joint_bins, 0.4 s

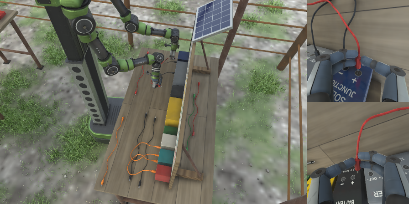R joints -29 8 78 -34 -110 -43, 468 -91 932, 16 -6 -99, 33 94 -1, 6, tips 0 -13 127, 12 9 130, -12 10 131. L joints 5 19 61 -14 -74 -102, 567 235 904, -5 -42 -90, 17 89 -43, 6, tips 0 14 127, 12 -8 130, -12 -10 131. Torso joints 838. Base. Camera 526 -1125 2248, -5 56 -83, 100 9 0

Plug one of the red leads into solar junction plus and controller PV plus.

128 128 128 128 128 128 0 128 128 128 128 128 128 128 128 128 127 135 117 128 131 130 0 128 128 128 128 128 128 128 128 128 128 128 128 128
